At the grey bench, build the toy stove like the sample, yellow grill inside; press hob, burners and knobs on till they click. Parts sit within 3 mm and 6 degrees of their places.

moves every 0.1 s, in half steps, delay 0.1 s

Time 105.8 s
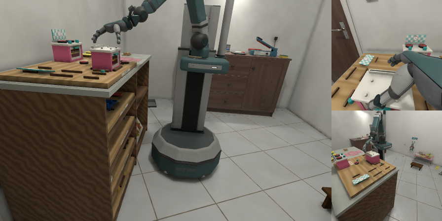C523 R430516493481571432403497524096t517483620i521610621m504611623e531432558

hold
Rt498500500
hold
Ri499499501m500493501
Rt500502501i497498501m500468497
Rt500503502i495496502m501444478
Rt500504502m502448459
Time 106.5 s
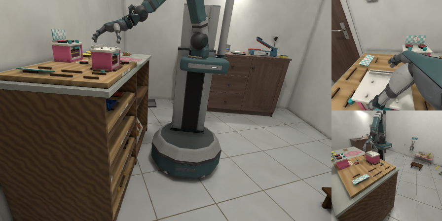C523 R430516493481571432403497524096t515484621i520609622m504598623e532432558

Ri497497501m501469458
Rm501489475
hold
Rm500499497
hold
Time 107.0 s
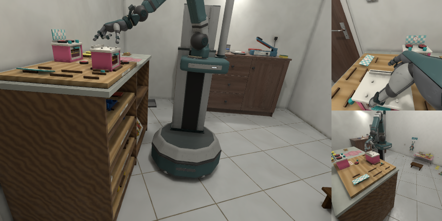C523 R430516493481571432403497524072t515488623i515605624m506544576e532432558

hold
R489480505511494506500t500504501i500496501
R478462510523486512500t500518502i500483502
R467462515539478518500i500484501
R456472520549470522500t500513500i500488500
R452484524555466524500t500509500i500496500
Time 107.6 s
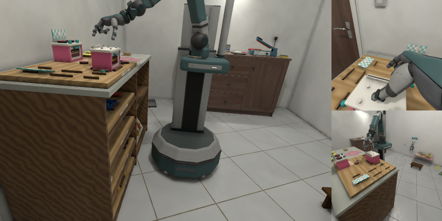C523 R426511495481580443402486513050t515502625i515591626m506543575e532431559

R452490524556466523500t500505500i500494500m500500499
R453496523556464523500t500504500
R453500523556464523500t500506500i500494500
R453510523556462521500t500501500i500499500
R453520523556462521500t500505500i500493500m500500499
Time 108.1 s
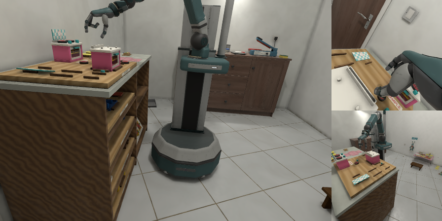C523 R413509502475595482410470469036t515512625i515582625m506543574e525434558

R455534522553462520500t500498500i500501500m500500501
R456548524553462520500t500498500m500500501
R458566523552462518500
R461580522547466516500
R469586518540470515500
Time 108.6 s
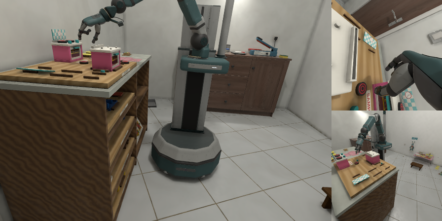C523 R400520510458589517433482428036t515512625i515582625m506543575e514440554

R474586516534476511500
R482574513526482508500
R486554508519486507500
R494528505
R499508503503498501500
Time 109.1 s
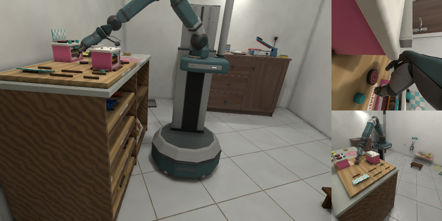C523 R393539514444577530451499413036t515511625i515582625m506543575e503449551

R500500500
hold
R500502500
R502510499
R502520499
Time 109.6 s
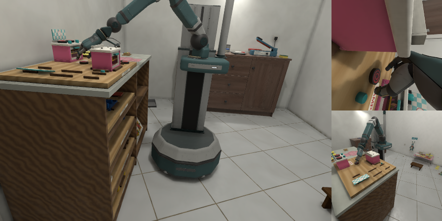C523 R393541514444577531452500412036t515511625i515582625m506543575e502449551

R502526499
R502524499
hold
R500504500
hold
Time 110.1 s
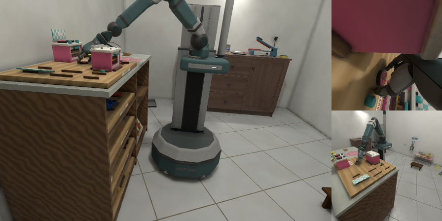C523 R393546514444577531452500412036t515511625i515582625m506543575e501451550

hold
Rt500505500i500495500
hold
Rt500505500i500495500
Rt500504500i500495500
Rt500504500i500495500
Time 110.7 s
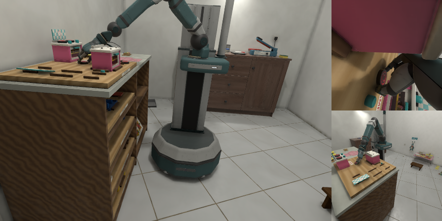C523 R393546514444577531452500412030t515516625i515577625m506543575e500451550

Rt499500500i500499500
Rt500504499i500496499m500500499
Rt501509498i501491498m500500497
R502496499t501512498i501488498
R506476495m500500497
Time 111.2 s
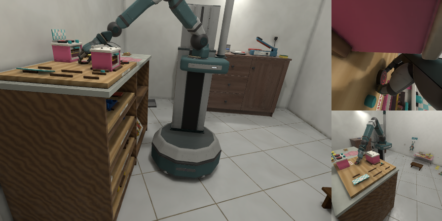C523 R393546514444577531452500412026t515518624i515574625m506544573e500451550

R512454488500498500500t500512498i501488498m500500497
R522426481500496500500m500500497
R530406473500494500500m500500497
R539400465500492500500
R549408454500490500500t501512498m500500497
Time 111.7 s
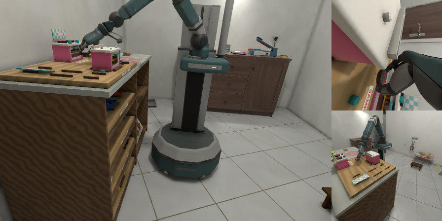C523 R397531510443577529455500411026t515518624i515574625m506544568e509444552

R562426442502486499500
R573446432502484499500m500500497
R577470428499482498500
R578492430499482498500m500501498
R570506436500484500500
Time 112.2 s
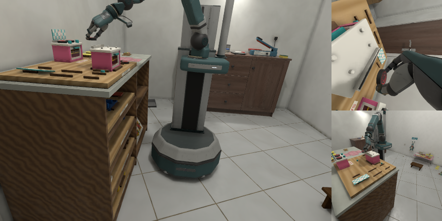C523 R414514494439577521467500406026t515518624i515574625m506544564e523436552

R558512443500486500500
R543520459499490498500
R530526473499494498500
R515518485
R506506493500498500500
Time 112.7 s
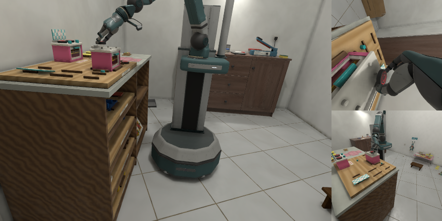C523 R428517482438577514478500403026t515518624i515574625m506545563e528435550

hold
R500500500
R500502500t501514498i501486498
R500508500t501519496i502482496
R500512500t501520496i502481495
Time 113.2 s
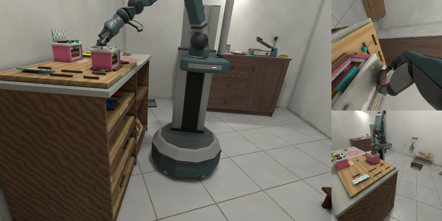C523 R429519481437577514478500402026t515518624i515574625m506545563e527435550

R498514501t502521496i503480495
R498514501497502499500
R500514500
R500512500500500500500
R500510500
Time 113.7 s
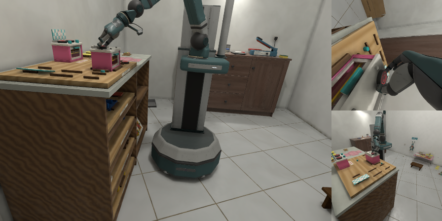C523 R429522481438577514477499403025t515519624i516573625m506545563e526436549

hold
R500508500
hold
Rt502516497i501485497
R500504500t501505499i501495499
R500498500t500499500i500501500
Rt501497500i501503500
R499496498t500495500i500504500
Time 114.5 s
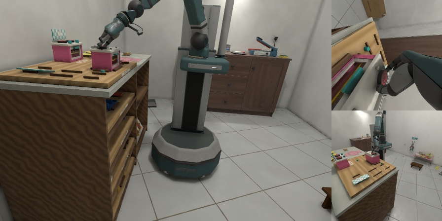C523 R429522481438577514478500403028t514517624i515575625m506545563e526436549

R499484498t501495500i500505500m500499505
R500470500t501497500m500500506
R501476502t501499500i500502500m500500506
Rm500500506
hold
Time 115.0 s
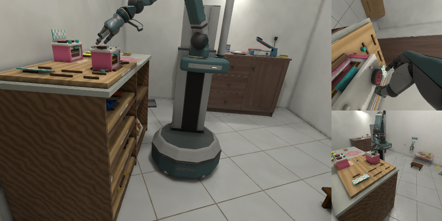C523 R429517481438577514478500403035t515513624i515580625m506544570e528435550

Rm500500503
R500498500499502498500t500507500i500494500
R497494499498506490500t500512500i500488500m500500501
R497490499494514483500t500512500i500488500
R496488500493516479500t500510500i500488500
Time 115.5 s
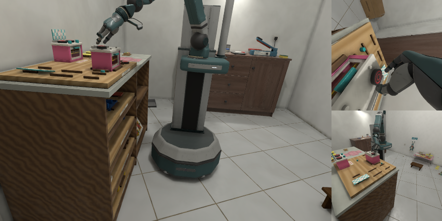C523 R428517481442580515474500403022t515521624i515572625m506544574e527435550

R496488502495516480500t500509500i500490500
R498492501497510488500t500508500i500495500
Rt500503500i500496500
Rt500503500i500498500
R500500500t500504499i501493499m500500499
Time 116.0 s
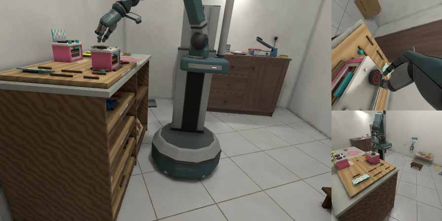C523 R428515481453587517466500406006t515532624i516561626m506544574e526436549

Rt500502500i500499500m500499500
Ri500501500m500500501
R500502500m500500501
R500512500
R500520500
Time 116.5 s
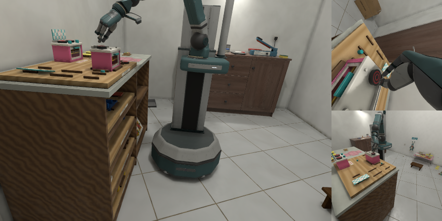C523 R428516481453586517466500406003t515534624i516559625m506544575e526436549

R500520500
R500516500
R500514500
R500518500
R500518500i500501500
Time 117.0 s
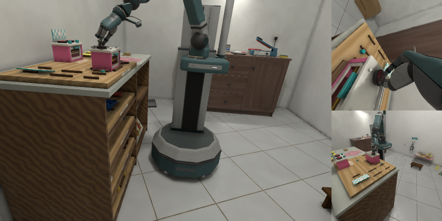C523 R428519481452586517466499406003t515534624i516560625m506544575e525436549

Rt501499500
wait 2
R499522498i500501501
R500526500i500501500
R500528500503500497500t501504499i500497499m500500498
Rt502508498i501493498m500500497
Rt502510498i501491498m500500497
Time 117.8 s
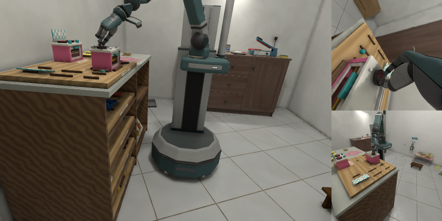C523 R429519481452586516466498406003t514534624i516560625m506544574e525436549

Rt502510497i502490497m500500497
Rt501504499i501493498m500500497
R502532504t499490503i499504501m500500502
R502536504m500499504
Ri499505502
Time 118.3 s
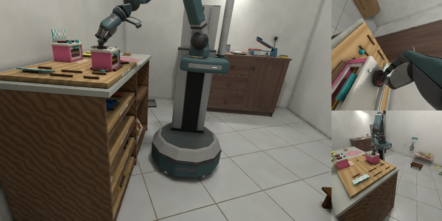C523 R428519481451586516466497406000t516542622i516557624m506544571e525436548

R497504497500500500500t501492502i499505502
Rt501492502
Ri499506501
Rt502496501i500501500
hold
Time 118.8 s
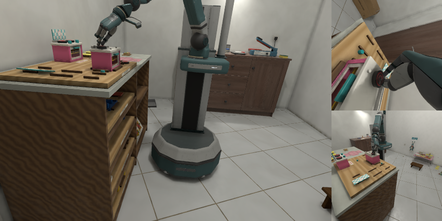C523 R428519480451586515466497406004t514534624i515562626m506543574e525436549

Ri500499500
hold
R501496502501500497500t502495501
R502484504503500497500i500499500
R502474504503500497500t501498500
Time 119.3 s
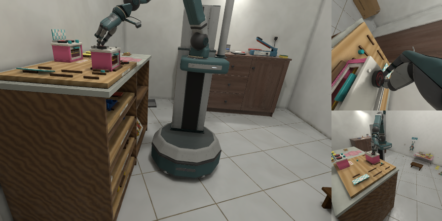C523 R428518481451586516466498406006t515532625i515561626m506543574e525436549

R503472503503500497500t500503499
R501480502t499504499
R501492502
hold
hold
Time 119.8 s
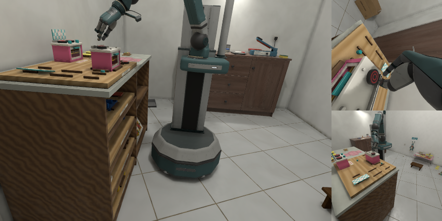C523 R428513481453587517466500406004t515533624i515561626m506543574e527435550

R500500500
hold
R500500500498504496500
R497502499492512488500
R496504500488524479500
R492504501482536471500
R492506501479542468500
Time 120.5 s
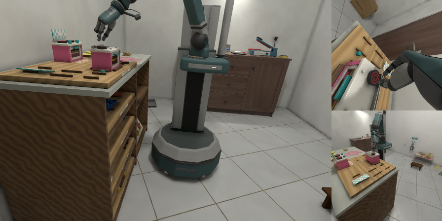C523 R428514481462591517457499410004t515533624i515561626m506543574e525436549

R494510501483538472500
R496512500488528479500
R498518501493516490500
R500518500
R501518502500500500500
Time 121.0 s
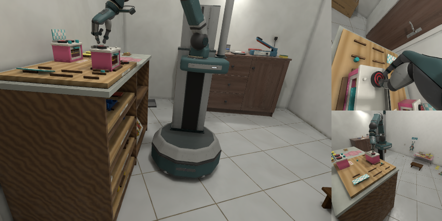C523 R428517481488599512433500426004t515533624i515561626m506543574e521439547

R500514500
R501516502
R501522502i500500499
R501526502
R501532502
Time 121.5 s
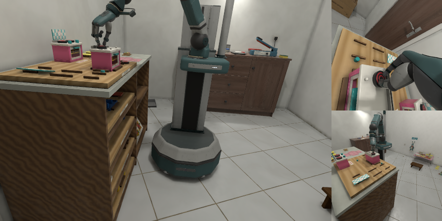C523 R428518481487598511432499426004t515533624i515560626m506543574e521439547

R500536500
R500540500
hold
Rt501499501i500498500
hold
